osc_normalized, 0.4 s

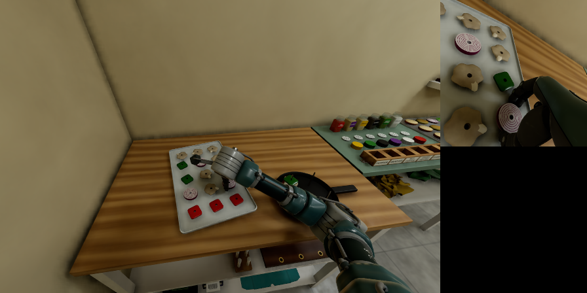R 539 -159 879, 0 0 -100, 88 -48 0, 49, tips 15 15 124, 24 80 125, 7 78 125, -10 40 66, -21 39 60. Base. Head -14 37. Camera 137 -25 1373, 77 -19 -61, -25 -97 0

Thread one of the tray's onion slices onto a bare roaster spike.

[0.000, 0.000, 0.000, 0.000, 0.000, 0.000, 0.08, 0.001, -0.009, -0.001, 0.001, -0.039, 0.000, 0.000, -0.002, 0.001, 0.000, 0.000, 0.000, 0.000, 0.000, 0.000, 0.000, 0.000, 0.000, 0.000, 0.000]
